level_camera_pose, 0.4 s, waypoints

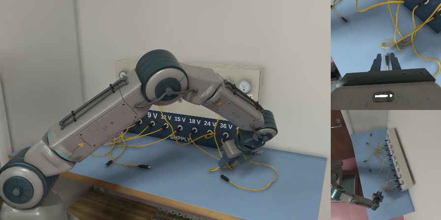R 187 480 985, -31 76 56, 88 1 48, 26. Base. Camera 545, -1 29 96, 100 2 0
R547620496469576556588501548026 B500500500

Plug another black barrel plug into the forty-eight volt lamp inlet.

R547632496
